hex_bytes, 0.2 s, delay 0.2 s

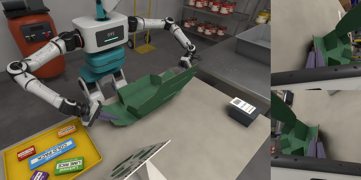R -101 689 562, 75 61 25, -50 77 -40, 2. L 306 689 893, -40 61 -68, -49 -77 -40, 2. Base. Camera 734, 1 65 76, 100 -1 0

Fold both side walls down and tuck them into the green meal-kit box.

7EB75F80F5217EE725FFC7F2896808AF17E18DEFFB800800800
